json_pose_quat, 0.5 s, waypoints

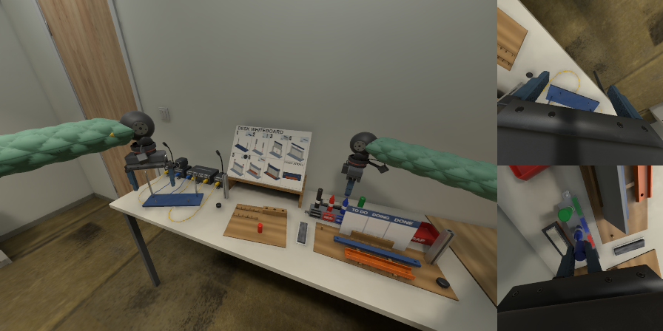R 631 -579 175, 0 1 -100, -70 72 0, 20. L 716 186 262, 0 0 -100, 0 100 0, 110. Base. Camera 150 -24 580, 88 -21 -44, -23 -97 0
{"right": {"position": [0.631, -0.579, 0.175], "rotation": [0.003, -0.377, 0.926, 0.002], "gripper": 0.020}, "left": {"position": [0.716, 0.186, 0.262], "rotation": [0.001, 0.001, -1.000, -0.001], "gripper": 0.110}, "base": [0.000, 0.000, 0.000]}

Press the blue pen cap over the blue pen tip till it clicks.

{"right": {"position": [0.631, -0.585, 0.167], "rotation": [0.002, -0.377, 0.926, -0.001], "gripper": 0.000}}
